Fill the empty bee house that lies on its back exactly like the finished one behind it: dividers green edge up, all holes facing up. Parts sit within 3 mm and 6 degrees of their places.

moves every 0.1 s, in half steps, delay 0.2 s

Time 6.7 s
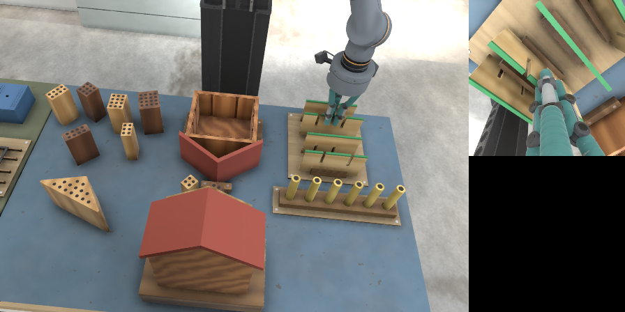C554 R578691419501600500492500400011e551574445

R414414491
R394438486502500499500
R385466485502500499500
R385488485
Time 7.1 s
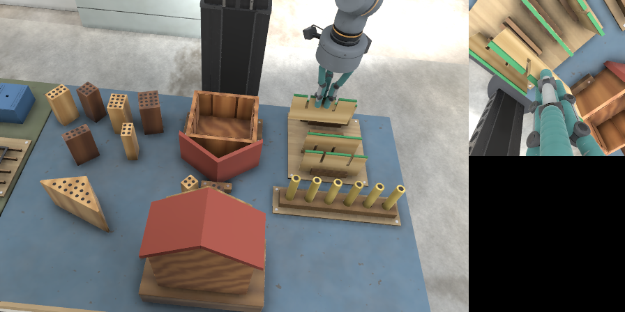C554 R564672417501600499492499400011e538559449

R385498485500500500500
R385500485
R385500485499500498500
R385500485
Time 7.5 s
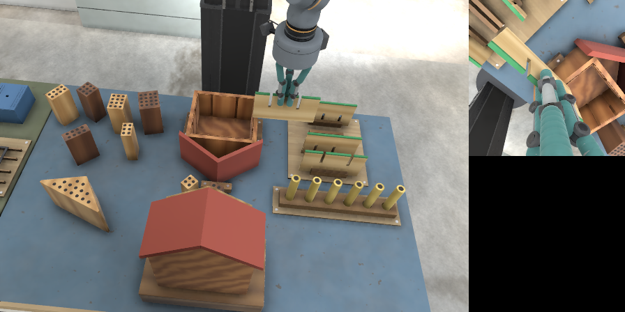C554 R539669413502600499492499400011e520554449

R387500484
R397500487500500500500
R408502489
R440502491500500500500
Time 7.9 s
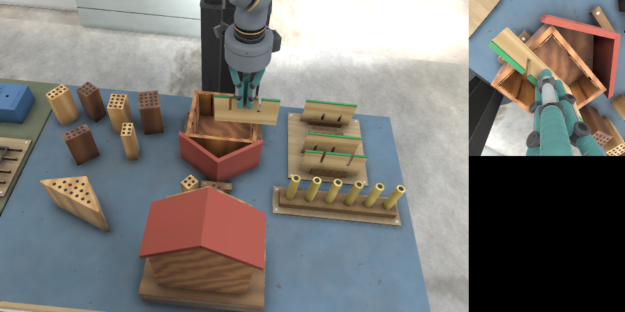C554 R513669409504600499492499400011e503553449

R470502495
hold
R500502500
hold
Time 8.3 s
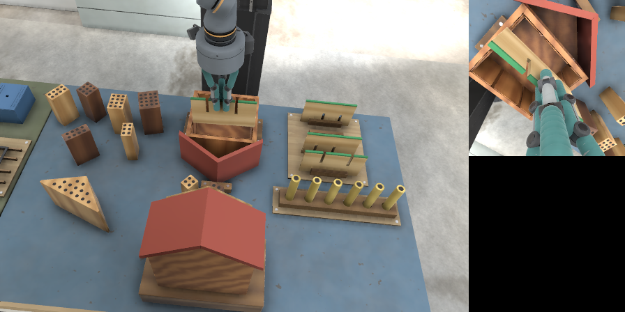C554 R502670408504600499493500400011e494554448

hold
R498504501
R497508503501502497500
R497510503
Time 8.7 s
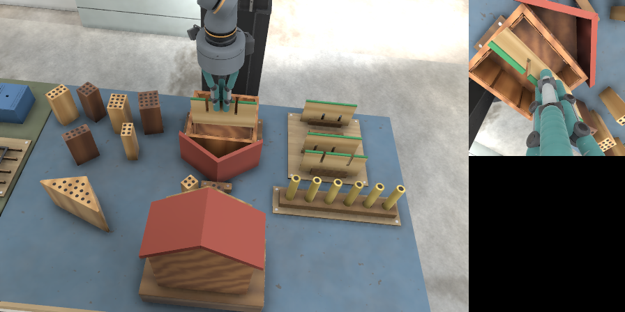C554 R502670408504600499493499400011e494554448

R498510501
R497508499
R497506499
R498508501501500502500
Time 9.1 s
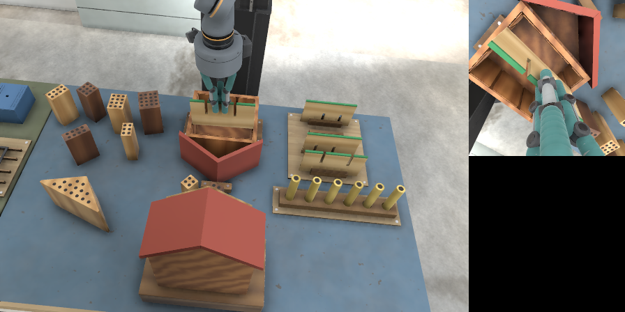C554 R501673408505600500492500400010e493555447

R503514501500500504500
R504522500500500506500
R504530500500500506500e511524489
R503540501e506530484
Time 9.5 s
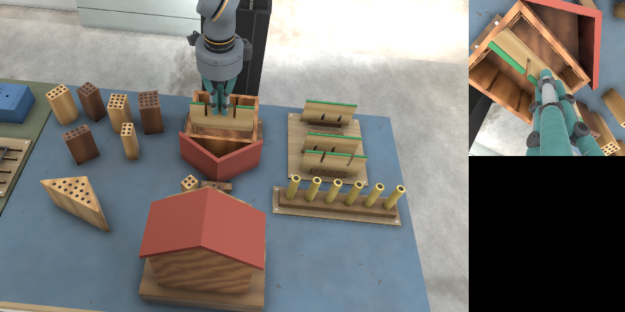C554 R501675408503600500492500400011e494556446

R500548500
R500552500
R500552500
R500546500
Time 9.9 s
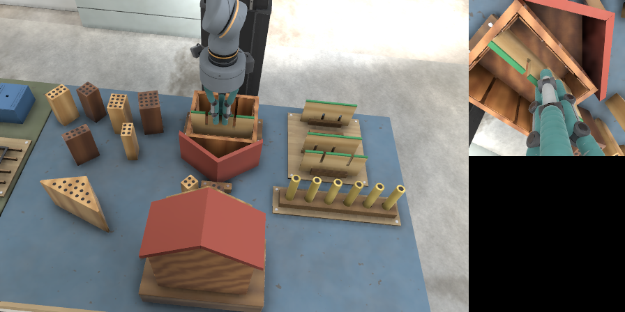C554 R502685408500600500492500400010e496562442

R498534501
R500522500
R500512500500500500510
R500506500
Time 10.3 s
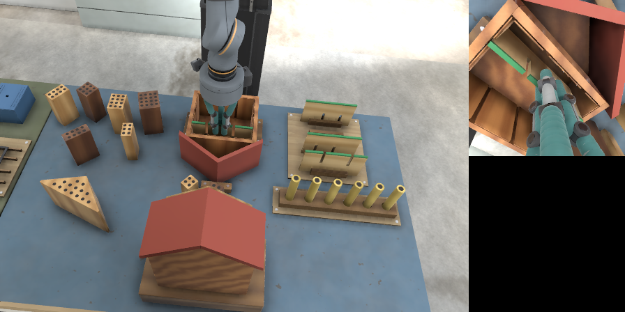C554 R502694408501600500492500400010e496569437

R500504500
hold
hold
hold
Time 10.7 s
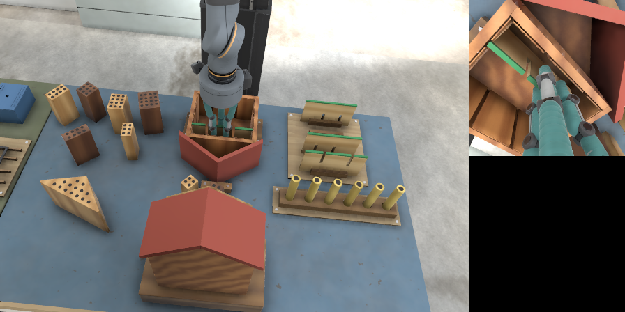C554 R502696408501600500492500400021e497571437

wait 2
R500488500
R500472500
R502452499
R507440495
R526454478
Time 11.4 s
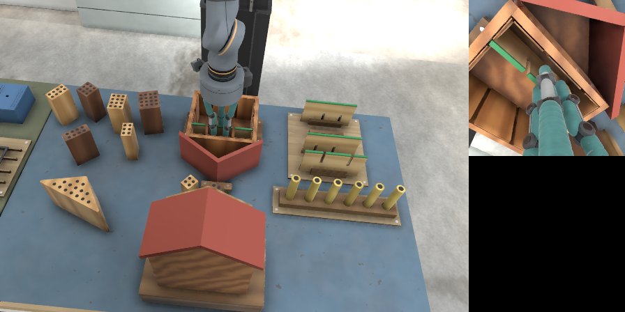C554 R502693408501600500492500400021e496568438

R547478461501500502515
R562496446
R567504442
R549504458
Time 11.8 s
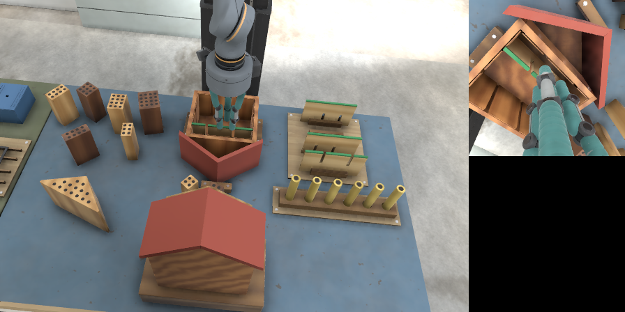C554 R507683403500600499492499400021e500563440

R527502478
R510500492
hold
hold
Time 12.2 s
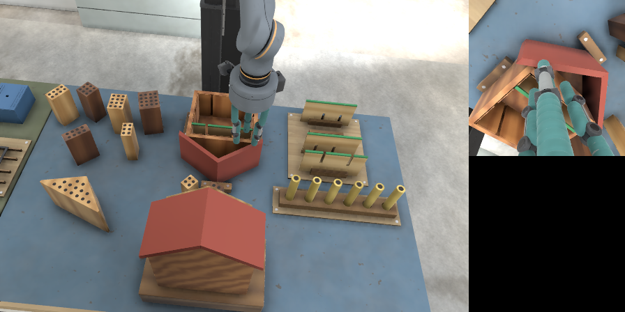C554 R518683394499600500492500400036e508568434

B500503500
B500512500
B500525500
B500539500
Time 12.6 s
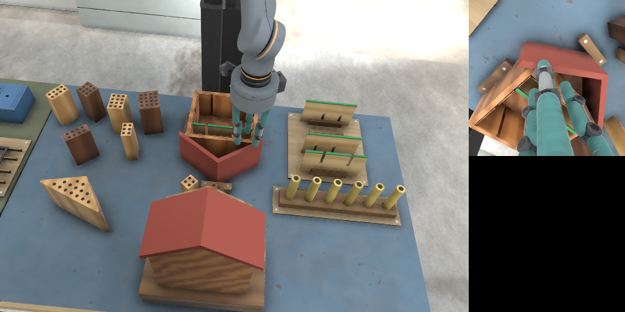C554 R519683394500600500492500400036e509568434

B500549500
B501556500
B501559500
B500560500
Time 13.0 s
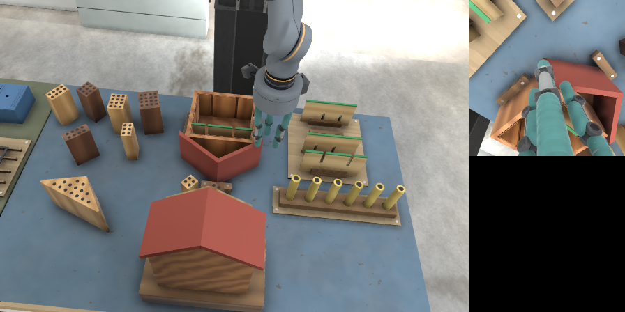C554 R534683393500600500492500400036e524568433

B500559500
B500554500
B500546500
B500535500
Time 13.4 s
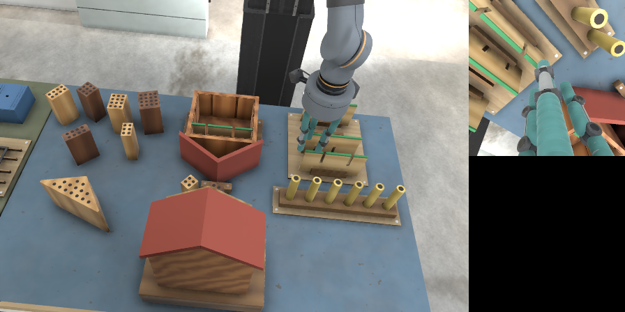C554 R561683391500600500492500400036e550568431

B500523500
B500510499
hold
hold
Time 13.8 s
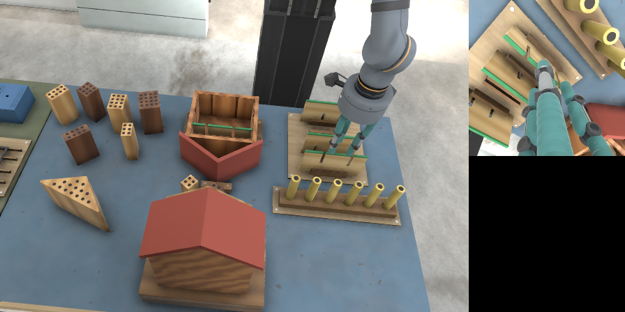C554 R578683389499600500492500400036e567568430

hold
hold
hold
hold
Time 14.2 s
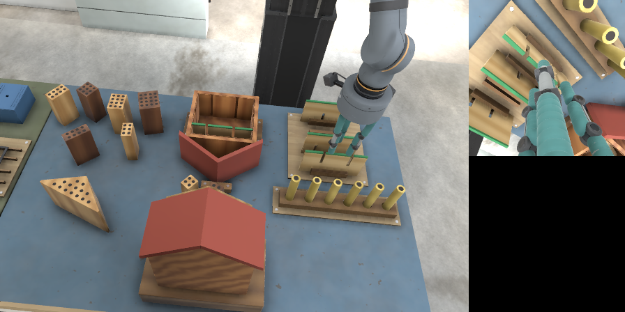C554 R577683389500600500492500400036e567568430

hold
hold
hold
R502508499
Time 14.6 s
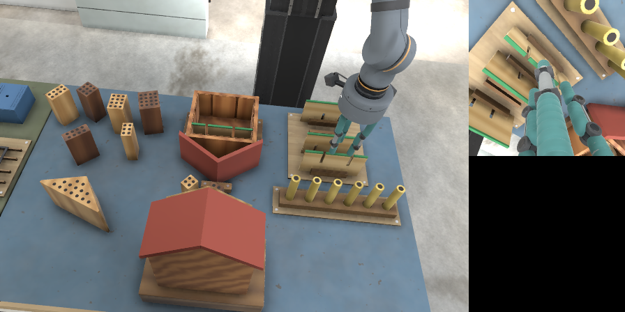C554 R578683389500600500492500400036e567568430

R504516498
R503526497
R501534497
R500538500
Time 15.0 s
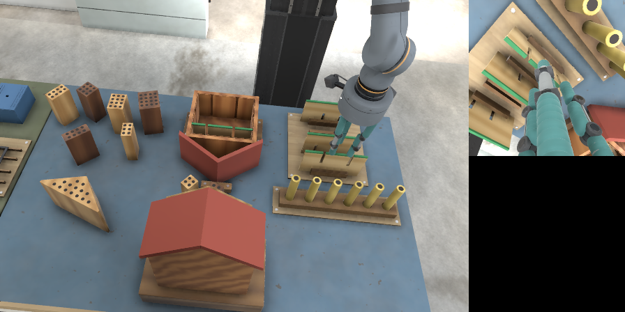C554 R578685389500600500492500400036e568569429

R500534500
R500526500
R500518500498498501464
R500510500
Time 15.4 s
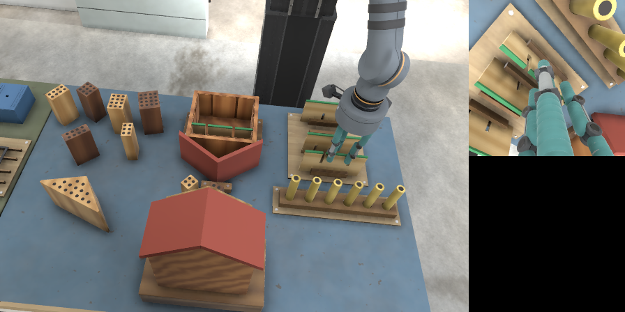C554 R578693389500600500492500400036e569575426

R498504501500500500500
hold
R500500500
hold
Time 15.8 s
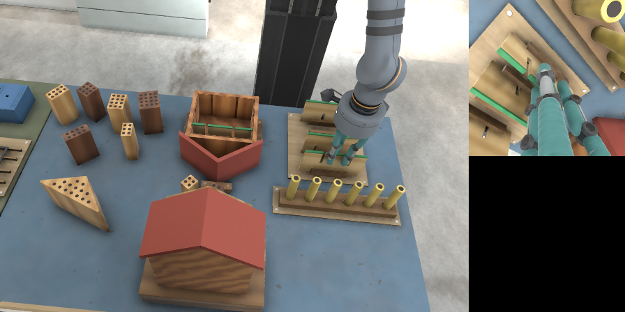C554 R578696389499600499492499400023e569577426

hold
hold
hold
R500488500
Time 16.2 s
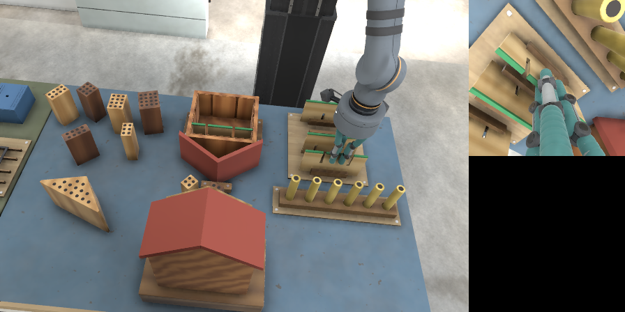C554 R578696389500600499492499400011e569577426

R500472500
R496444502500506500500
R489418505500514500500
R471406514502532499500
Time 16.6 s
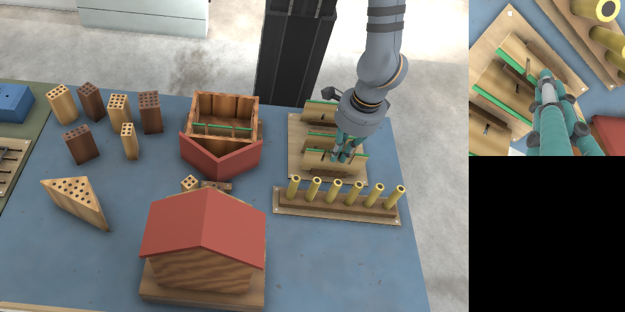C554 R578693389500600499492499400011e569574427

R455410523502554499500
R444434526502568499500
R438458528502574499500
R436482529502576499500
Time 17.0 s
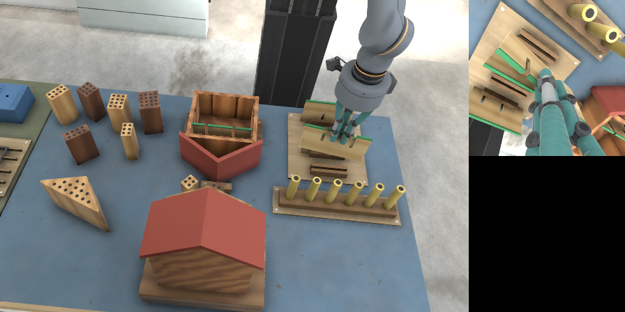C554 R573674392500600499468499405013e563560435

R436496529503576501500
R437500531502576499500
R437500531502576499500
R436500529502576499500
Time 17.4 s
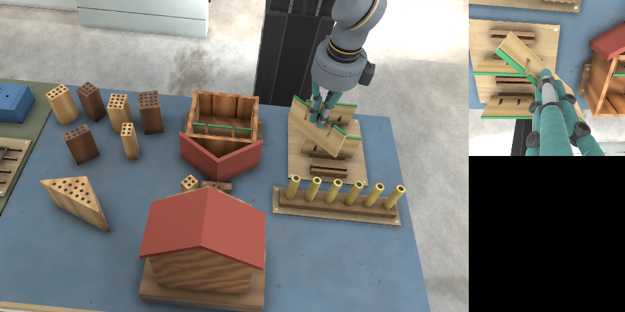C554 R558668398500600499421500438011e554554441

R436500529502574499500
R439500530503574501500
R439498530503576501500
R438498528502576499500
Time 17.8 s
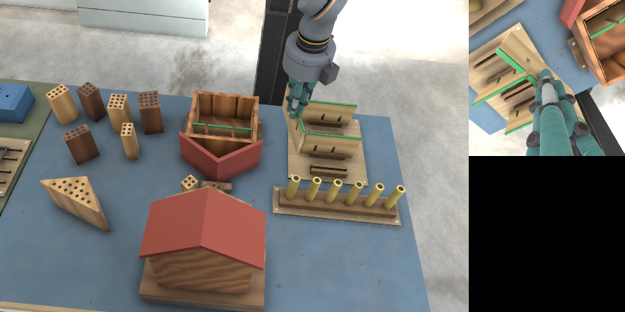C554 R544668404501600500400501492011e545552445

R436500529502576499500
R436500529503574501500
R437500531503574501500
R439500530500576500500
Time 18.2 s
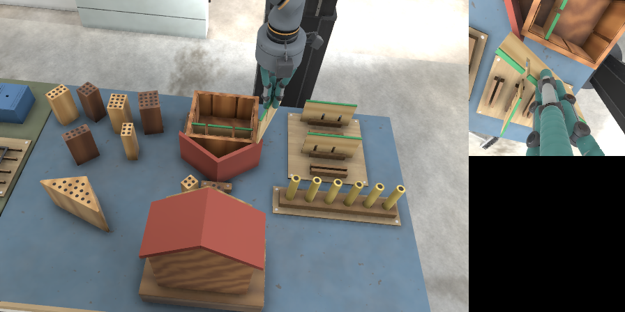C554 R530668410502600500413502549011e536550448

R438500528500576500500e457500527
R436502529502576499500e457504522
R439504530502572499500e461504516
R447508524502564499500
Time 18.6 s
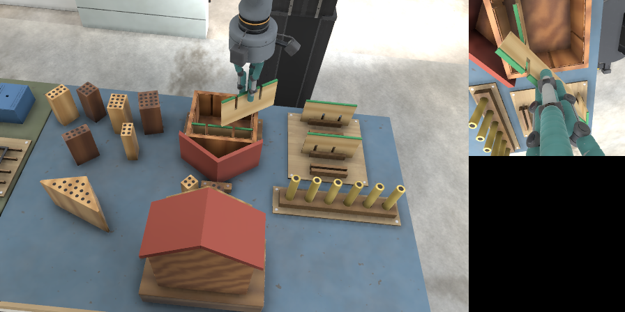C554 R516668417502600500454501589011e527550453

R458510520503552501500
R474506511503532501500
R489504505501512502500
hold
